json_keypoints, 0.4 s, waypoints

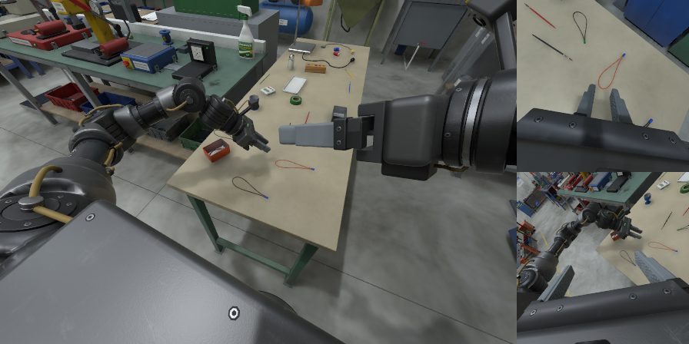R 334 53 400, 28 81 -52, 83 -47 -29, 110. L 573 242 96, 42 -57 -71, -81 -59 0, 28. Camera 118 35 558, 56 29 -77, 46 -89 0
{"right": {"points": [300.4, -43.6, 462.9, 279.6, 84.0, 419.2, 387.8, 22.5, 381.6]}, "left": {"points": [523.2, 310.5, 180.9, 554.1, 228.0, 96.0, 592.5, 256.2, 95.9]}}

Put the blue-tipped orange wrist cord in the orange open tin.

{"right": {"points": [300.3, -43.8, 462.9, 279.4, 83.8, 419.3, 387.6, 22.4, 381.6]}, "left": {"points": [574.2, 205.8, 171.6, 585.6, 116.3, 88.9, 629.6, 134.8, 88.7]}}
